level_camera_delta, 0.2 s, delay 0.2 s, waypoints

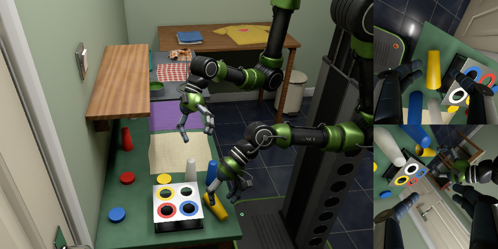R 29 587 772, 13 51 -85, 81 -55 -20, 66, tips 0 -42 145, 12 40 146, -12 40 146. L 107 730 626, -18 97 -15, -88 -22 -43, 52, tips 0 35 145, 12 -34 146, -12 -34 146. Base. Camera 800, 0 58 82, 100 1 0

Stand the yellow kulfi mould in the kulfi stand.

R500500500500500500501t500500500i500500500m500500500 L497530496500500500490t500495500i500505500m500504500 B500500500
